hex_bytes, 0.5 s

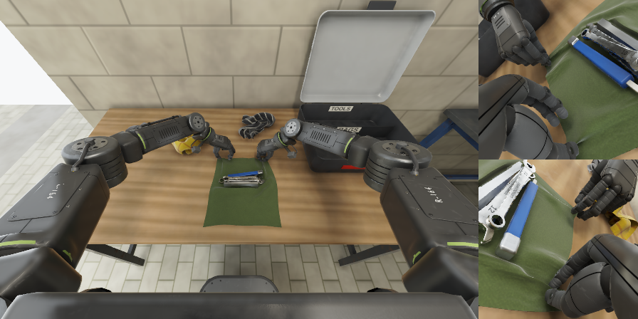R 102 592 458, -1 100 1, -99 -1 17, 0, tips 12 35 103, 14 47 105, 5 38 53, -9 36 47, -18 36 43. L -63 574 460, 0 100 0, -99 0 -11, 27, tips 13 -20 104, 20 -60 105, 5 -59 105, -8 -34 55, -18 -33 50. Base. Head 0 52. Camera 604, 0 79 61, 100 0 0

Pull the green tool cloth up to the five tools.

800800800800800800FFF800800800800800800800800800800800800800800800803802889800800800A3D8008008008008008008008008008008008007F4800800800800800800800
